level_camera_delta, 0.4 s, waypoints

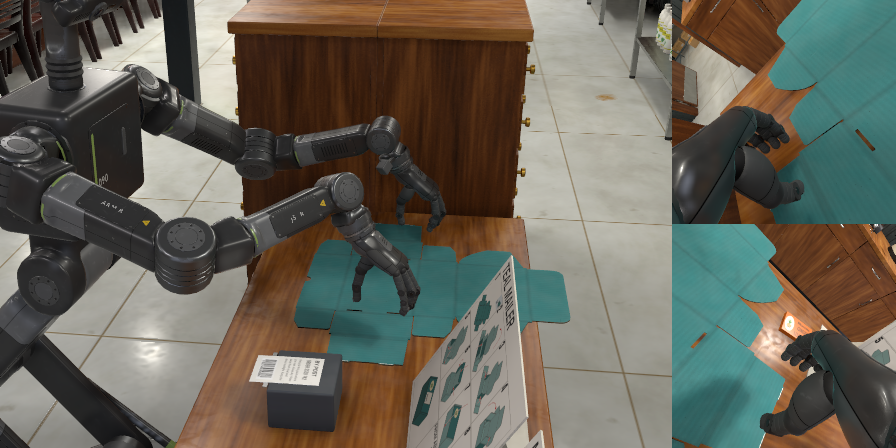R 78 829 1420, -14 99 -7, 98 13 -15, 73, tips 15 3 124, 21 91 125, 4 92 125, -12 91 122, -28 94 107. L 180 876 1849, -11 99 9, -98 -12 17, 51, tips 15 -14 124, 21 -79 125, 4 -80 125, -13 -80 121, -28 -82 109. Base. Camera 929, 0 43 90, 100 0 0

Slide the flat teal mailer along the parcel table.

R524524505500501500486t500508500i500492501m500492500r500493500l501491502 L510500512502496499499t500500500i500500500m500499500r500499500l500500500 B500500500
